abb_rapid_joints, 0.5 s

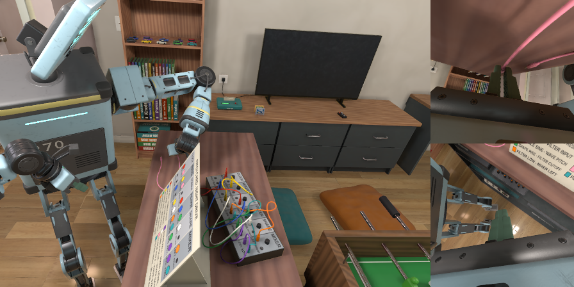R joints 99 31 -78 131 -86 69 -9, 288 9 185, -16 50 -85, 95 30 0, 0. L joints 55 97 -78 137 89 -95 35, 78 430 45, -70 10 -70, -13 -99 -1, 7. Torso joints 470. Base. Camera 1005 -9 781, -68 48 -55, 54 84 7
T_ROB_R: MoveAbsJ [99.0,31.0,-78.4,130.7,-86.4,69.1,-9.4], vmax, fine, tool0;
T_ROB_R: g_MoveTo 0.0;
T_ROB_L: MoveAbsJ [54.8,97.0,-78.1,137.3,89.1,-95.4,35.5], vmax, fine, tool0;
T_ROB_L: g_MoveTo 7.4;
Set_torso [469.8];
Set_base [0.0,0.0,0.0];

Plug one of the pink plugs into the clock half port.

T_ROB_R: MoveAbsJ [99.1,31.0,-78.3,130.7,-86.4,69.1,-9.3], vmax, fine, tool0;
T_ROB_R: g_MoveTo 0.3;
T_ROB_L: MoveAbsJ [62.9,116.0,-72.7,136.3,89.1,-90.9,7.5], vmax, fine, tool0;
T_ROB_L: g_MoveTo 0.0;
